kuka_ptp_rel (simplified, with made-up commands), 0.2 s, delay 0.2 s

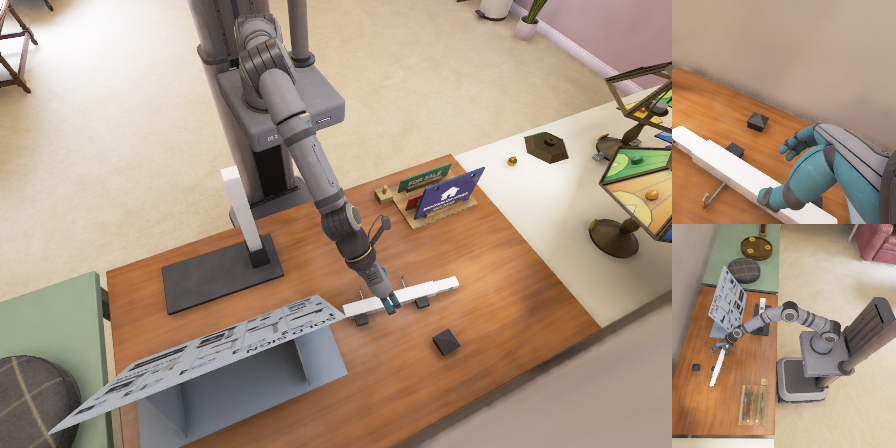R joints 18 66 20 68 20 9 -13, 682 14 794, 9 40 -91, 98 -22 0, 49, tips 13 9 104, 18 70 105, 3 71 105. Torso joints 538. Base. Camera 874 -246 1515, -47 28 -84, 48 88 2

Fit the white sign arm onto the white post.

PTP_REL {A1 -1.37, A2 3.46, A3 -0.07, A4 -2.81, A5 -0.12, A6 -0.94, A7 0.00}
GRIP(42.4)
SET_thumb({thumb_x 0.0, thumb_y -3.5, thumb_z 0.3})
SET_index({index_x 0.0, index_y 1.6, index_z 0.1})
SET_middle({middle_x 0.0, middle_y -1.1, middle_z 0.2})
